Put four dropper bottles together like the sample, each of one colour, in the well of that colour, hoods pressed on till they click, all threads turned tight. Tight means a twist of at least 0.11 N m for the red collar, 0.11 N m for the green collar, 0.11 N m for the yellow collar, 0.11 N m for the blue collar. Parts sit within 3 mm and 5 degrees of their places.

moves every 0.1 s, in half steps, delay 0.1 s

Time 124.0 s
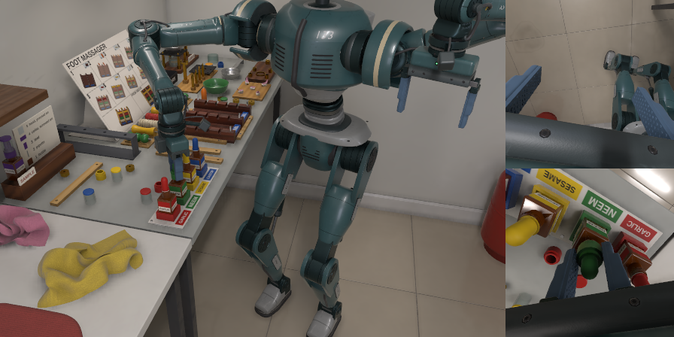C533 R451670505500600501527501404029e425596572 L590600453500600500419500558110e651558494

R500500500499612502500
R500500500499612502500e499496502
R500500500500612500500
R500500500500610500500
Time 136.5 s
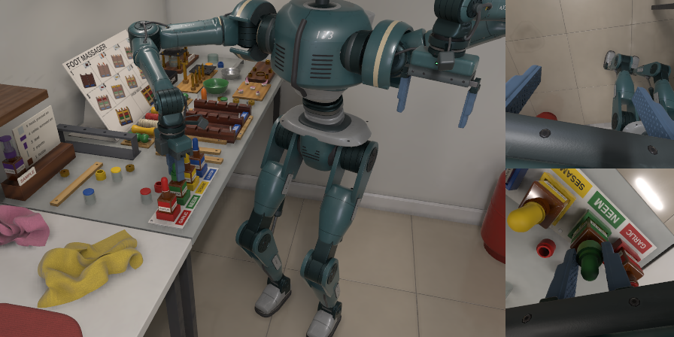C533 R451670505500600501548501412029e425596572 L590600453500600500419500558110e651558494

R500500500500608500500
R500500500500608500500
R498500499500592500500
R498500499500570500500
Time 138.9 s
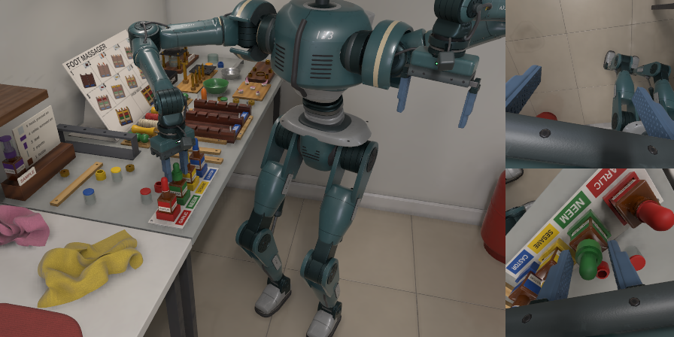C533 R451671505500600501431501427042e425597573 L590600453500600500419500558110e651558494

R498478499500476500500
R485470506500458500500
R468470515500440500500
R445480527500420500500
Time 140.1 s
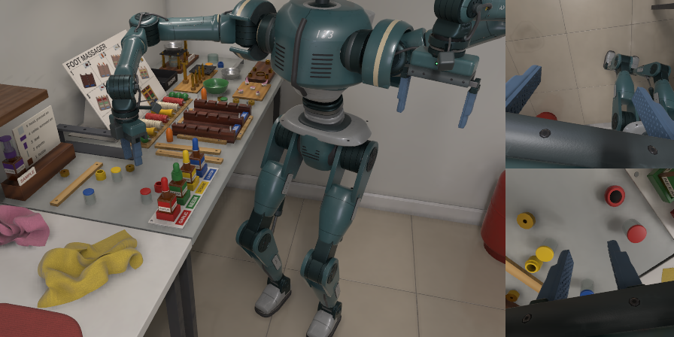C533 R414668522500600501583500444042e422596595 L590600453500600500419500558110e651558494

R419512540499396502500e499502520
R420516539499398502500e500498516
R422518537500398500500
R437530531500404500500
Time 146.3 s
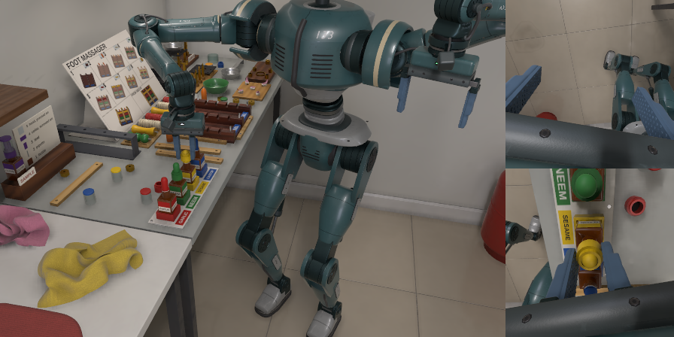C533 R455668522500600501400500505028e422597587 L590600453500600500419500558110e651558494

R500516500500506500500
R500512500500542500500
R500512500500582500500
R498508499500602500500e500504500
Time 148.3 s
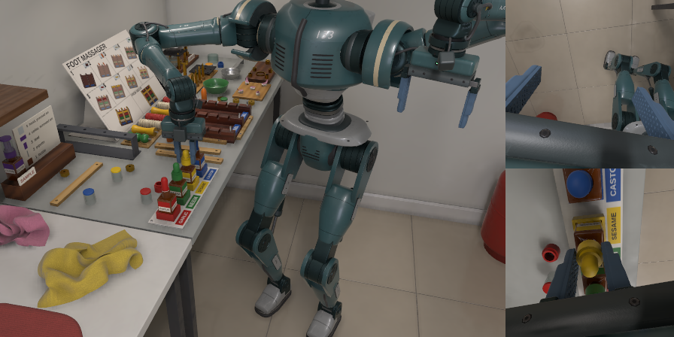C533 R456669522500600501595500467028e422602588 L590600453500600500419500558110e651558494

R500504497500606500500e499502502
R497504497498606499500
R498504499500606500500
R498504499499606502500
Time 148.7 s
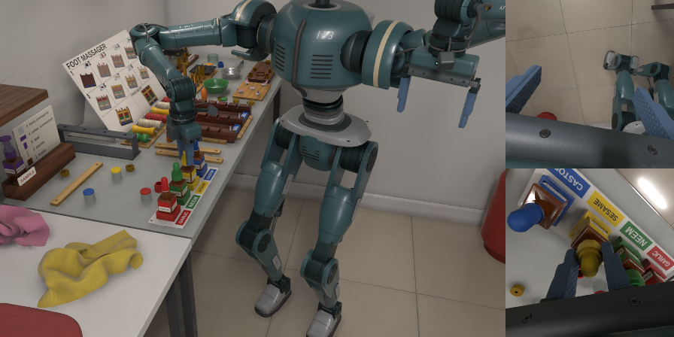C533 R456669522500600501544501410028e422603588 L590600453500600500419500558110e651558494

R498504499499604502500
R497504497500606500500e501504498
R497504497500606500500
R498504499499606502500
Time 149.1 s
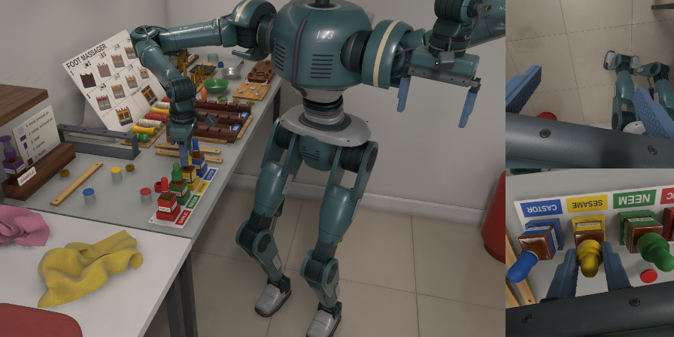C533 R456669522500600502469501405028e422604588 L590600453500600500419500558110e651558494

R498504499499598502500
R498504499499562502500
R498504499500524500500
hold
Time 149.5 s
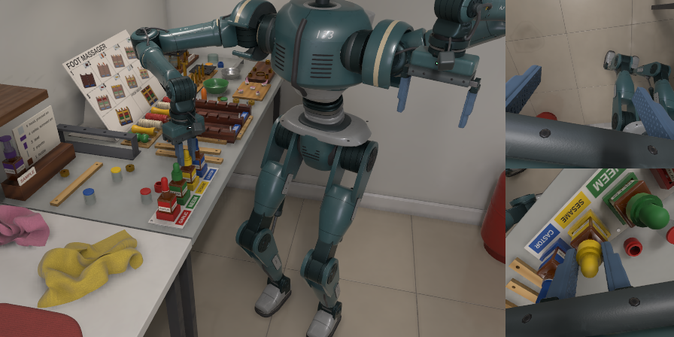C533 R456669522500600501429501429028e423606588 L590600453500600500419500558110e651558494

hold
R500500500
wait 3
R498500499500500500510
R498500499500500500508
hold
hold
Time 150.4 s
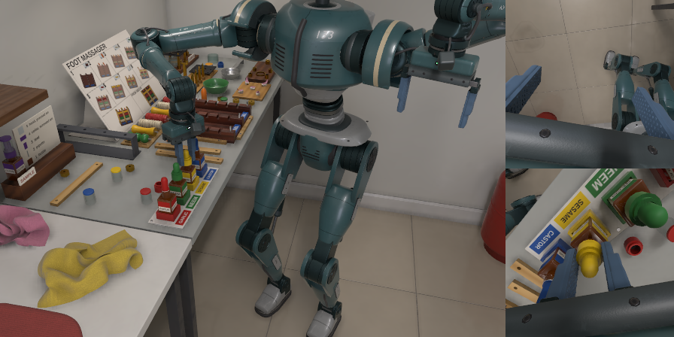C533 R456669522500600501429501429028e423606588 L590600453500600500419500558110e651558494

hold
hold
R500500500500498500500
R500502500500464500500
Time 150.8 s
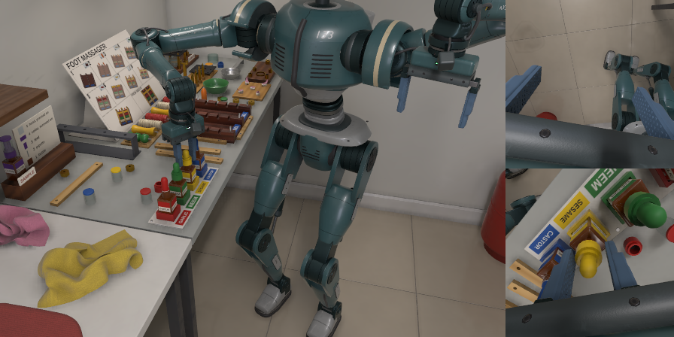C533 R455669522500600501430501429036e423606588 L590600453500600500419500558110e651558494

R500502500500420500500
R500502500498394499500
R501500498498388499500
R500500500500388500500e498490499
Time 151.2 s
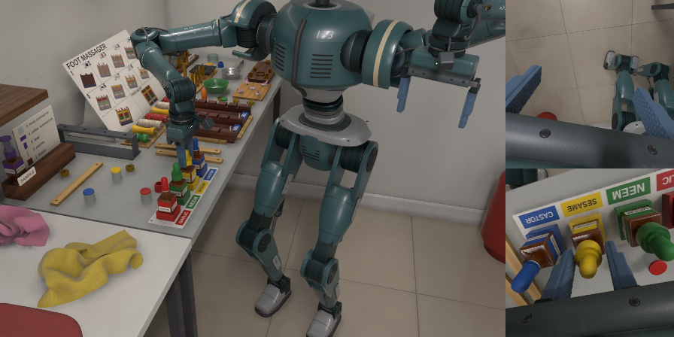C533 R455670522500600501491501400036e423606589 L590600453500600500419500558110e651558494

R500500500499388502500
R500500500500388500500
R500500500500388500500
R500500500500388500500e498488499
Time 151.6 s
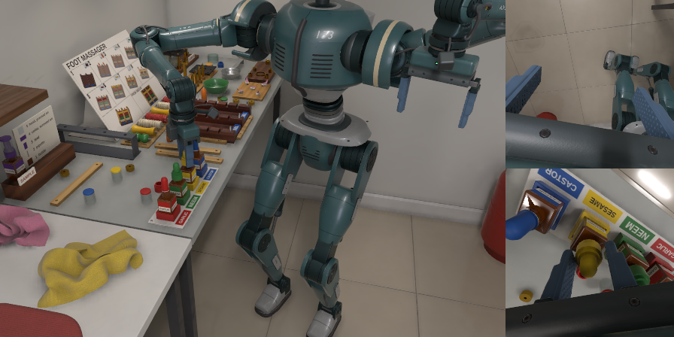C533 R455670522500600501568501427036e422604588 L590600453500600500419500558110e651558494

R502500501500388500500
R500498500500388500500
R500500500500390500500
R500500500500390500500
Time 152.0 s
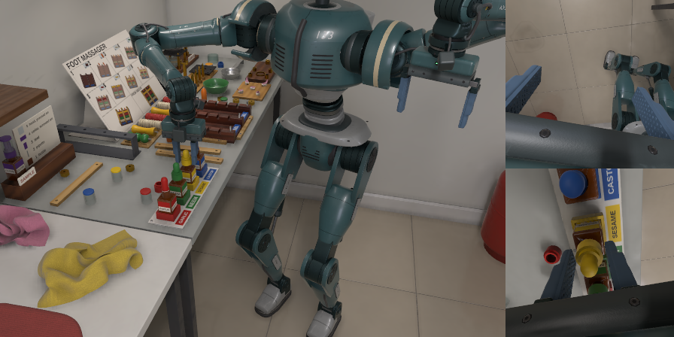C533 R456670522500600501600500500036e422602588 L590600453500600500419500558110e651558494

R500500500500388500500e500488497
R500500500500388500500
R500500500500388500500
R502500501501388498500
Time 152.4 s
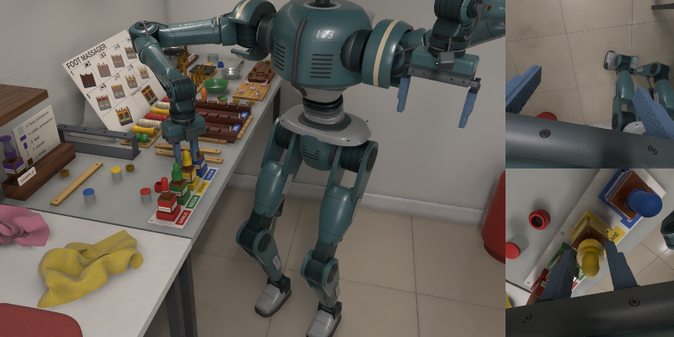C533 R456670522500600501567500574036e422601588 L590600453500600500419500558110e651558494

R502498501501388498500
R500500500500388500500
R500500500500388500500e498488499
R500500500500388500500
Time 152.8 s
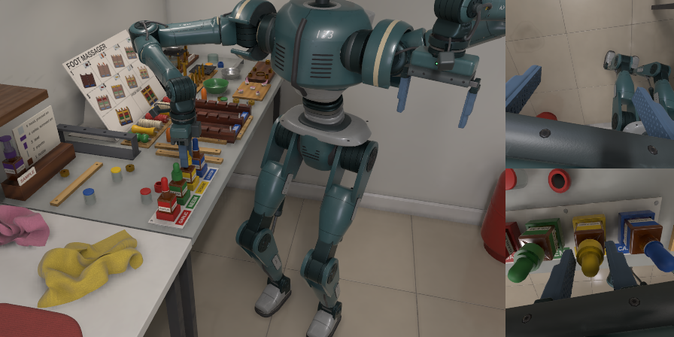C533 R456670522500600501490499600036e422600587 L590600453500600500419500558110e651558494

R500498500500392500500
R500500500500426500500
R500500500500470500500
hold
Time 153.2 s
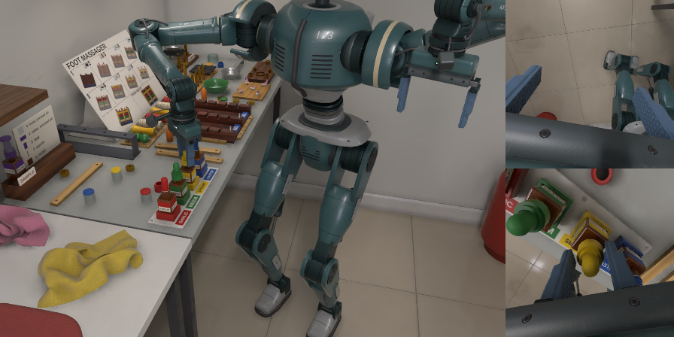C533 R456669522500600501441499580036e422599587 L590600453500600500419500558110e651558494

R500500500500500500488
hold
hold
hold
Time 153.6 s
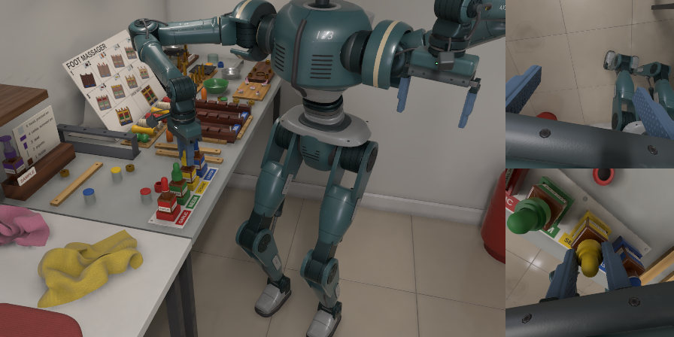C533 R456669522500600501440499580029e422599587 L590600453500600500419500558110e651558494

R500500500500504500500
R500500500500538500500
R500500500500582500500
R500500500500606500500e501504498
R500500500500610500500
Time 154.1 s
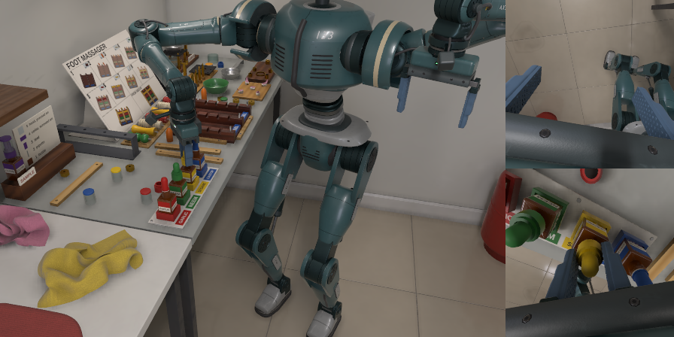C533 R456669522500600501476499597029e422600587 L590600453500600500419500558110e651558494

R500500500500612500500
R500500500500612500500e501504498
R500500500500612500500
R500500500500612500500
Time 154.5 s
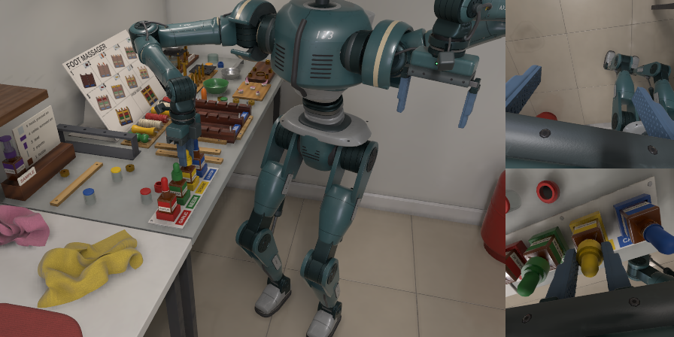C533 R456670522500600501555499583029e422601588 L590600453500600500419500558110e651558494

R500500500500612500500
R500500500500612500500e501502498
R501500498500612500500
R501500498500612500500
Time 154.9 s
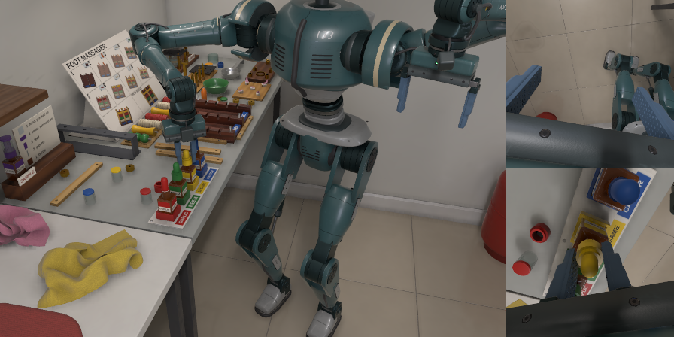C533 R456670522500600501599500515029e422602588 L590600453500600500419500558110e651558494

R500500500499612502500
R500500500499614502500
R500500500500614500500e499504504
R500500500498612499500
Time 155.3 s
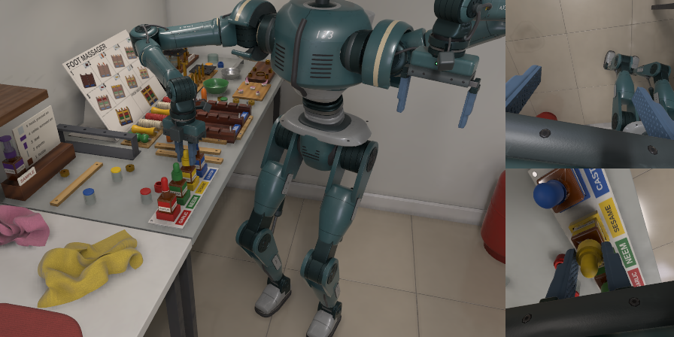C533 R456670522499600501577501436029e422604588 L590600453500600500419500558110e651558494

R501500498500612500500
R501500498500612500500e500502500
R501500498500612500500
R500500500500612500500
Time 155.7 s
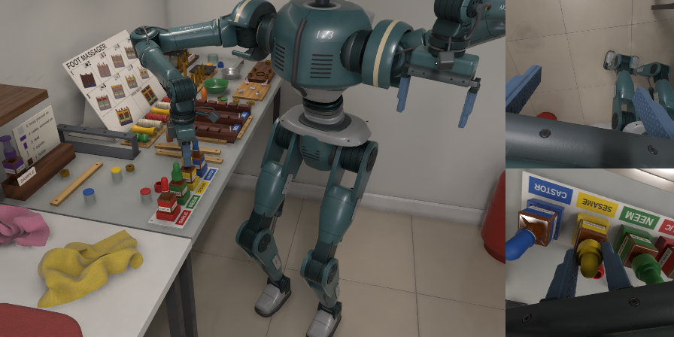C533 R456670522500600501505501400029e422605588 L590600453500600500419500558110e651558494

R500500500500612500500
R500500500499610502500
R500500500499576502500e500500500
hold
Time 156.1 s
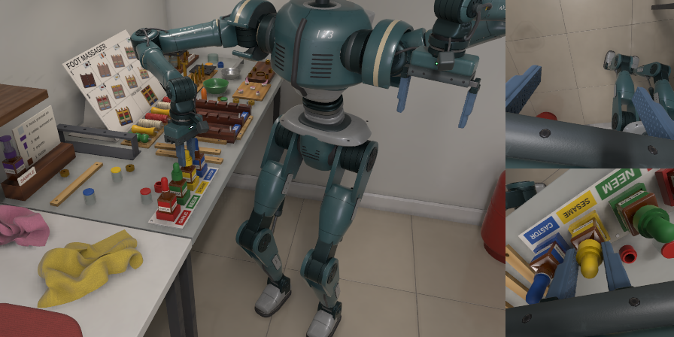C533 R456670522499600501432500427029e423606588 L590600453500600500419500558110e651558494

R498500499500506500500
hold
R498500499500500500510
R500500500500500500508
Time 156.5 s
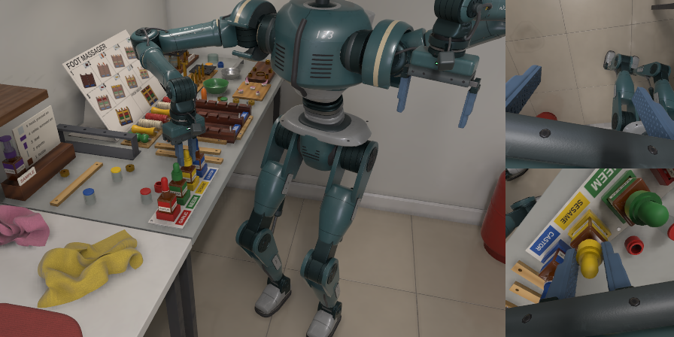C533 R456670522499600501428500431029e423606588 L590600453500600500419500558110e651558494

hold
hold
R500500500500496500500
R500500500500464500500
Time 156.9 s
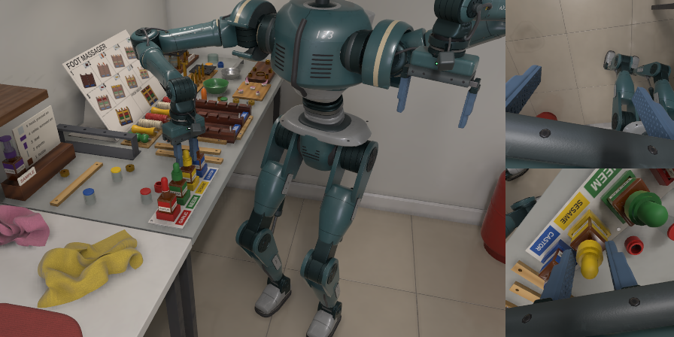C533 R456670522499600501428500431037e423606588 L590600453500600500419500558110e651558494

R500500500500426500500
R500500500500404500500
R500500500500398500500
R500500500500396500500e498490499
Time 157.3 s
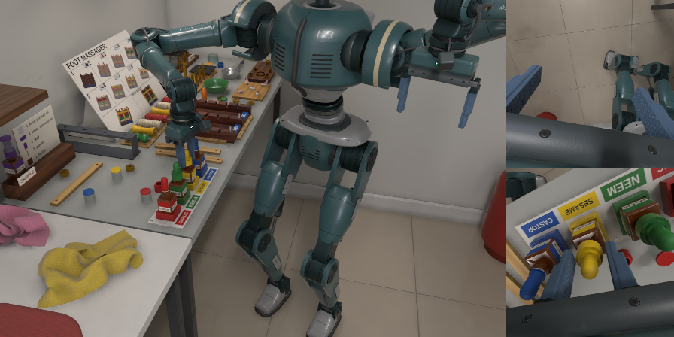C533 R456670522499600501475501403037e423605588 L590600453500600500419500558110e651558494

R500500500500396500500
R500500500501396498500
R500500500501398498500
R500500500500398500500
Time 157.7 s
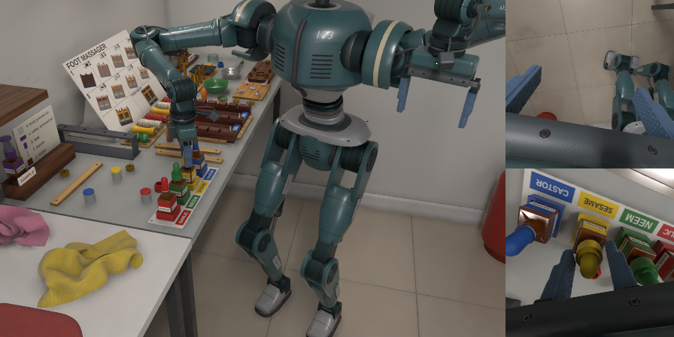C533 R456670522500600501549501413037e422604588 L590600453500600500419500558110e651558494

R500500500500396500500e498486499
R500500500500396500500
R500500500500398500500
R500500500500398500500
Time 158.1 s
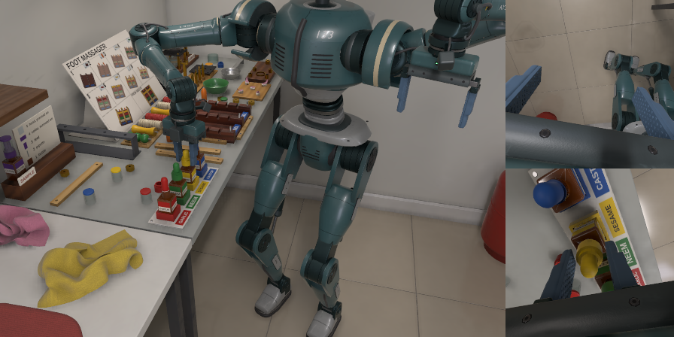C533 R456670522499600501596501471037e422602588 L590600453500600500419500558110e651558494

R500500500500398500500
R500500500501396498500
R500500500501396498500
R500500500500398500500e500490497
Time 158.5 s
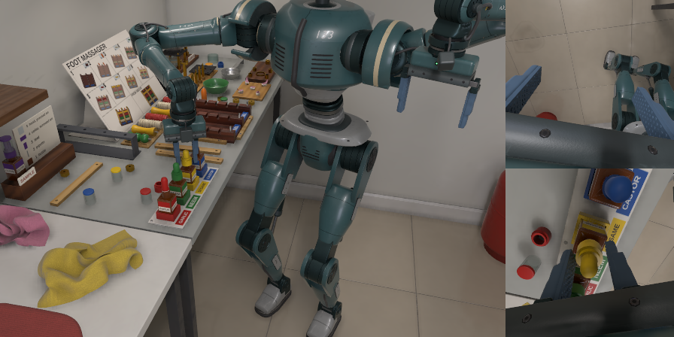C533 R456670522500600501589500546037e422602588 L590600453500600500419500558110e651558494

R500500500500398500500
R500498500500396500500
R500500500501396498500
R500500500501398498500
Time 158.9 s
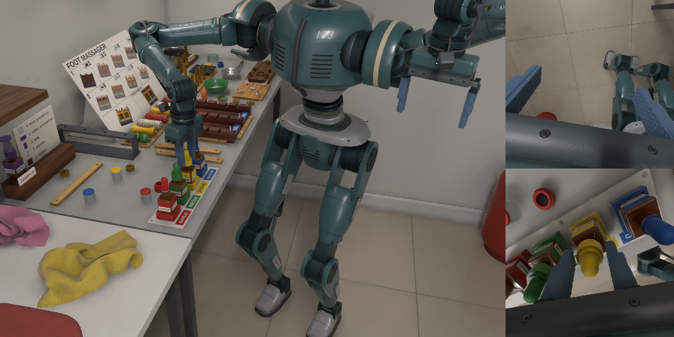C533 R456670522499600501532499595037e422600587 L590600453500600500419500558110e651558494

R500500500500398500500e500488497
R500500500500396500500
R501500498500400500500
R500500500500432500500
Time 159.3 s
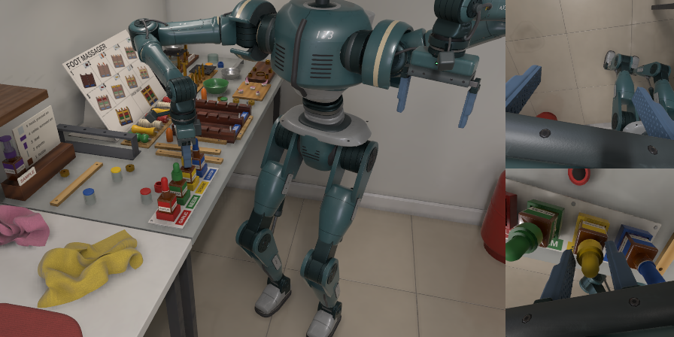C533 R456670522499600501458499591037e422599587 L590600453500600500419500558110e651558494

R500500500500472500500
hold
R500500500500500500488
hold
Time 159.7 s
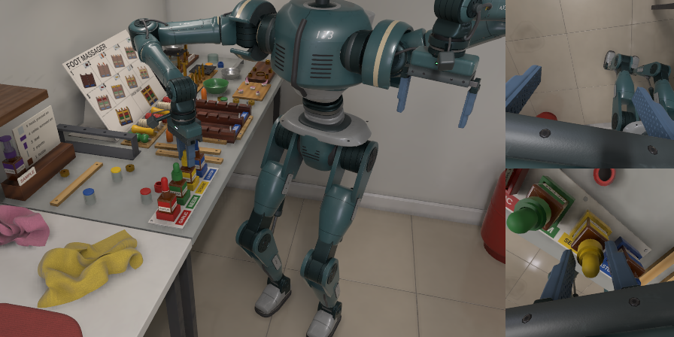C533 R456670522499600501439499580037e422599587 L590600453500600500419500558110e651558494

hold
hold
R500500500500504500500
R500500500500538500495
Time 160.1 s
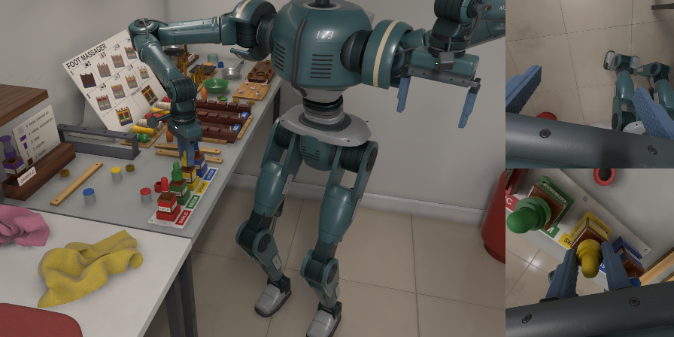C533 R456670522499600501440499580029e422599587 L590600453500600500419500558110e651558494

R498500499500580500500
R498500499500606500500
R500500500500612500500e500500500
R500500500499612502500
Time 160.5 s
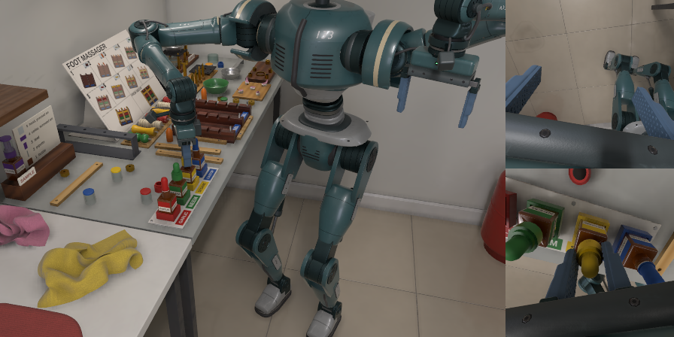C533 R456670522500600501495499600029e422600587 L590600453500600500419500558110e651558494

R500500500499612502500
R500500500499612502500
R500500500500612500500
R498500499500612500500e500500500
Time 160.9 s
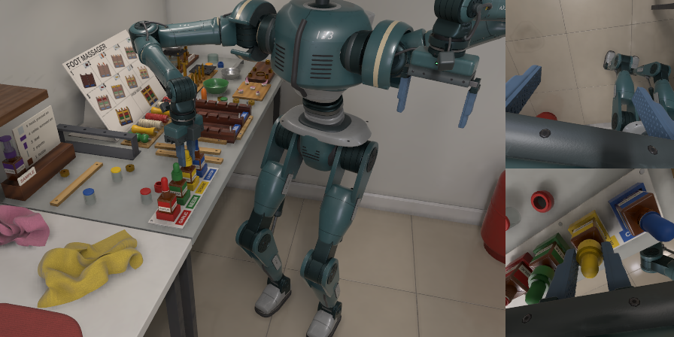C533 R456670522500600501571500571029e422602587 L590600453500600500419500558110e651558494

R500500500500612500500
R500500500499612502500
R500500500499612502500
R500500500500612500500
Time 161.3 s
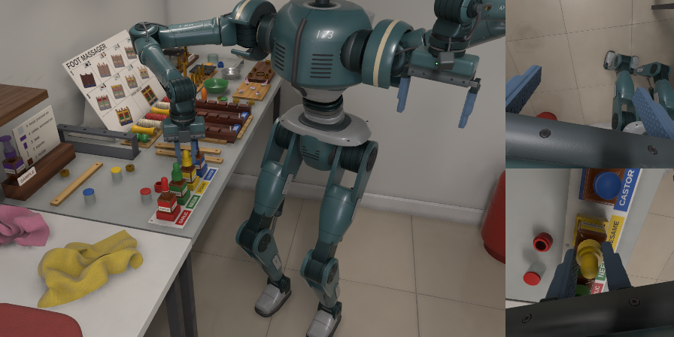C533 R456670522500600501600500495029e422602588 L590600453500600500419500558110e651558494

R500500500500614500500
R500500500500614500500e500500500
R500500500500612500500
R500500500500612500500
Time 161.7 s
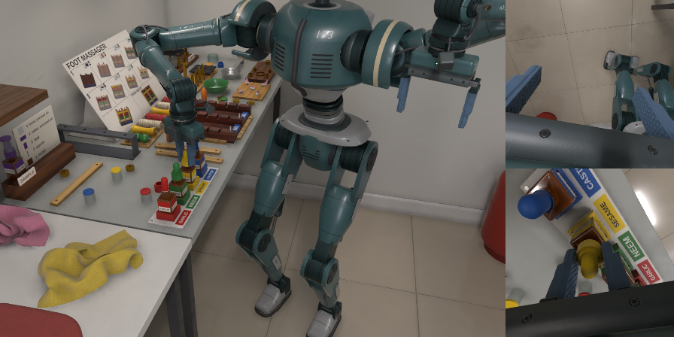C533 R456670522500600501563501423029e422603588 L590600453500600500419500558110e651558494

R500500500500612500500
R501500498500612500500
R501500498500612500500
R500500500500612500500e501502498
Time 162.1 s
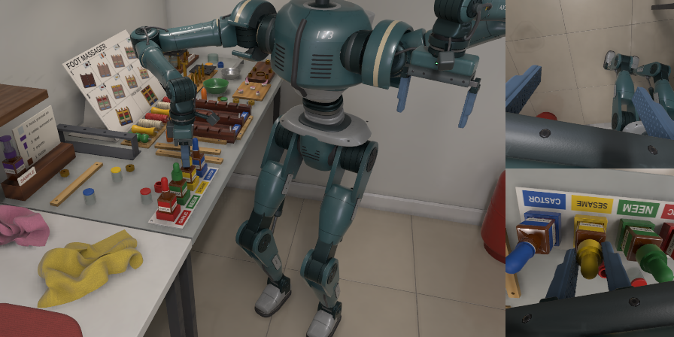C533 R456670522500600501485501401029e423606589 L590600453500600500419500558110e651558494

R500500500500610500500
R500500500500574500500
R500500500500530500500
hold
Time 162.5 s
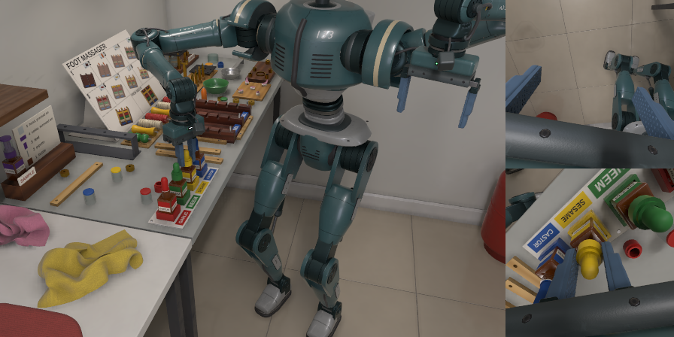C533 R456670522500600501429500429029e423606589 L590600453500600500419500558110e651558494

hold
R501498498500500500510
R500498500500500500508
R500500500
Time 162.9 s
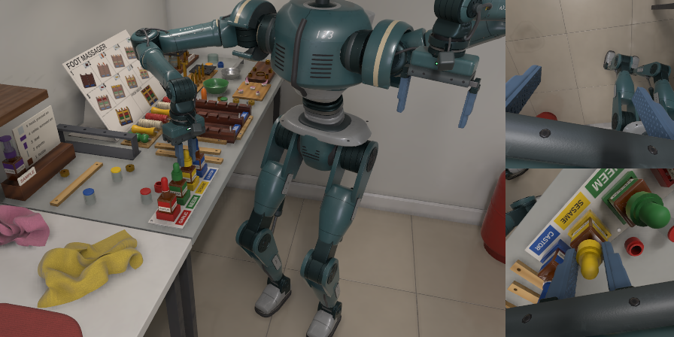C533 R456670522500600501429500430037e423606588 L590600453500600500419500558110e651558494

hold
R500502500500498500500
R500500500500466500500
R500500500500424500500
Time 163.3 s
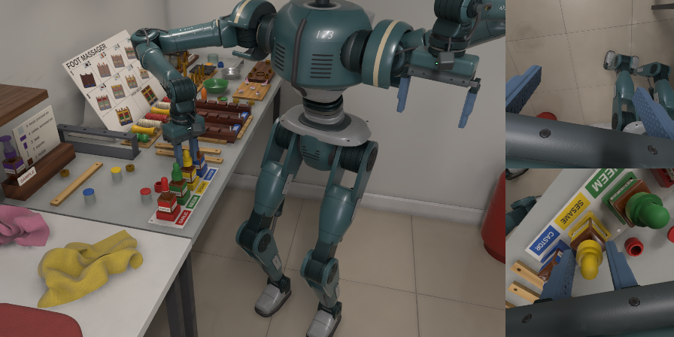C533 R456670522500600501431500428037e423606589 L590600453500600500419500558110e651558494

R500500500500400500500
R500500500500394500500e498488499
R500500500500394500500
R500498500500396500500
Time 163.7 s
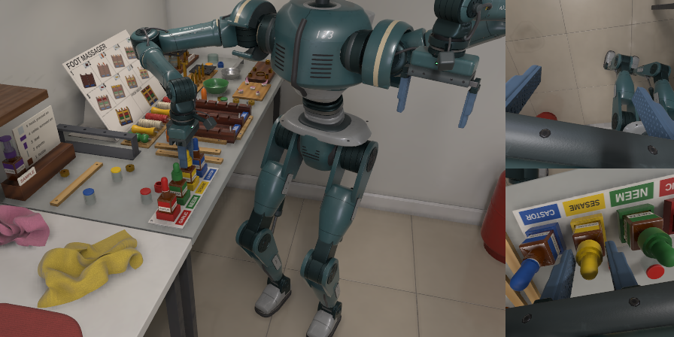C533 R456670522499600501497501400037e422605588 L590600453500600500419500558110e651558494

R500500500500396500500
R500500500500394500500
R500500500500394500500e498488499
R500500500501396498500
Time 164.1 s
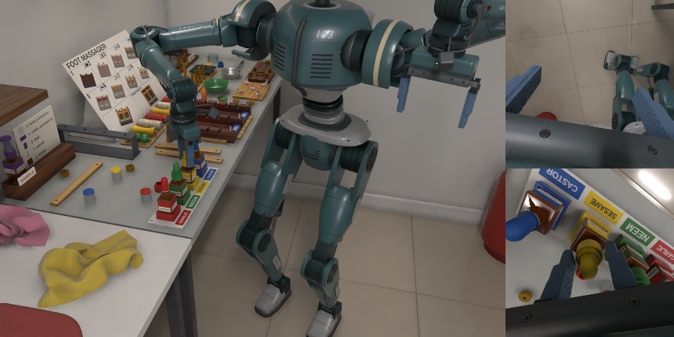C533 R456670522499600501568501427037e422603588 L590600453500600500419500558110e651558494

R500500500501396498500
R500500500500394500500
R500500500498394499500
R500500500498396499500
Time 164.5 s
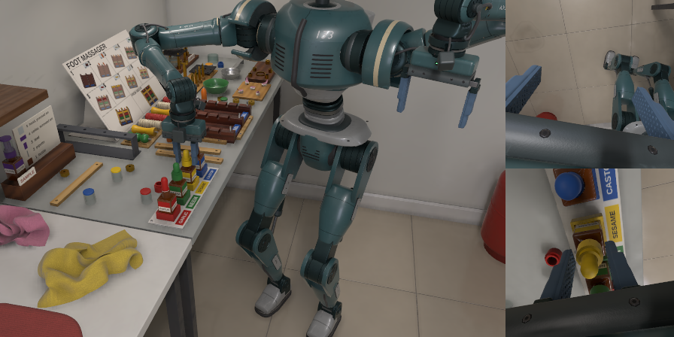C533 R456670522500600501600500496037e422602588 L590600453500600500419500558110e651558494

R500500500500396500500e500492497
R500500500500394500500
R500500500500394500500
R500500500500396500500e500492497
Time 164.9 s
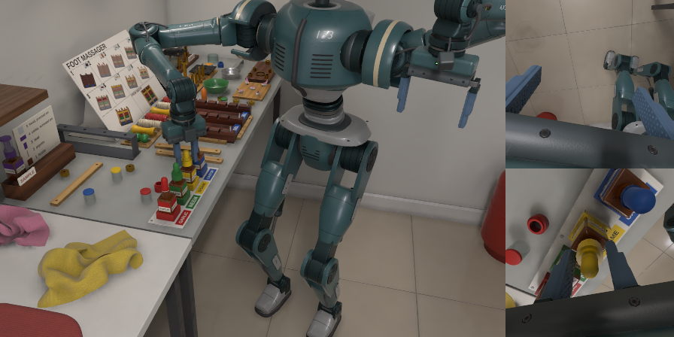C533 R456670522500600501574499568037e422601588 L590600453500600500419500558110e651558494

R500500500500396500500
R500500500500394500500
R500498500500394500500
R500500500500396500500e500490497
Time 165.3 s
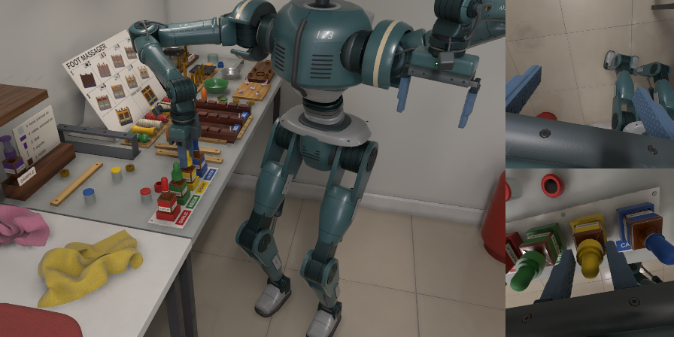C533 R456670522500600501505499600037e422600587 L590600453500600500419500558110e651558494

R500500500500396500500
R500500500500398500500
R500500500500430500500
R498500499500470500500
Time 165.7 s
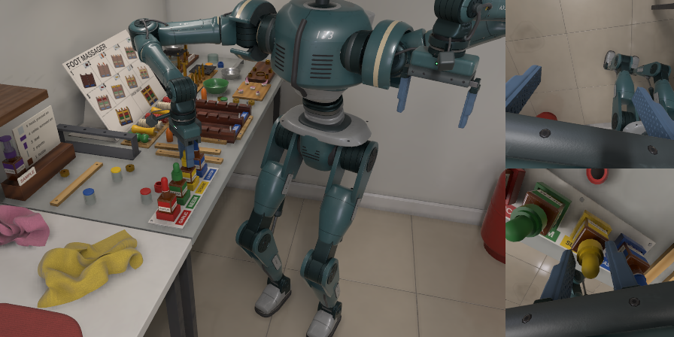C533 R456670522500600501436499577037e422599587 L590600453500600500419500558110e651558494

hold
R500500500500500500488
hold
hold
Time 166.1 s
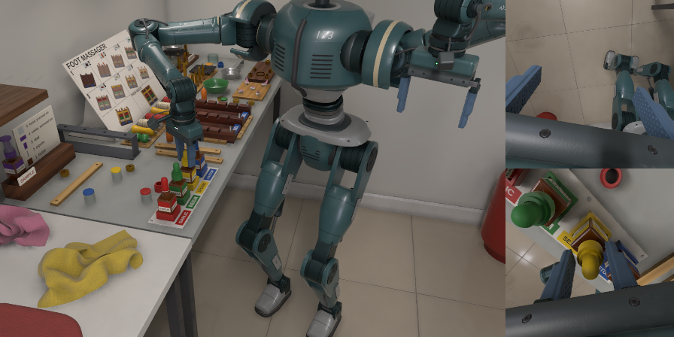C533 R456670522500600501431499572031e422599587 L590600453500600500419500558110e651558494

R500500500
R500500500502504501500
R500500500502538501495
R500500500500582500500
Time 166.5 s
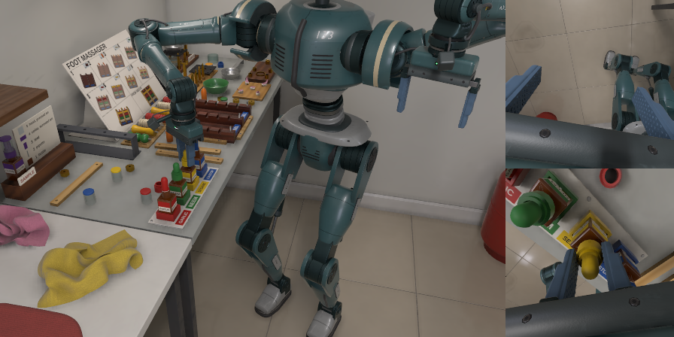C533 R456670522499600501434499575029e422599587 L590600453500600500419500558110e651558494

R500500500500604500500e500502500
R500500500500610500500
R500500500500612500500
R500500500500612500500
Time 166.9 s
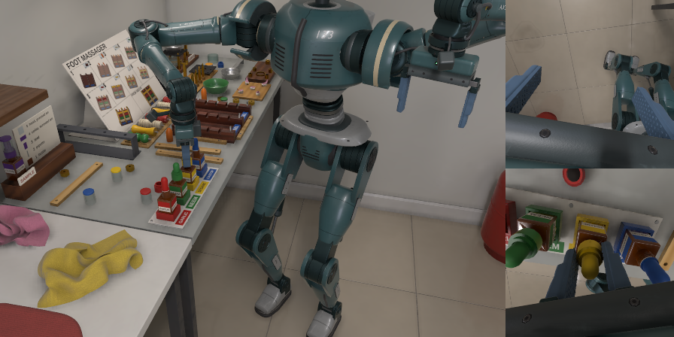C533 R456670522499600501505499600029e422600587 L590600453500600500419500558110e651558494

R500500500500612500500e499504504
R500500500500610500500
R501500498499610502500
R501500498499612502500e500502500
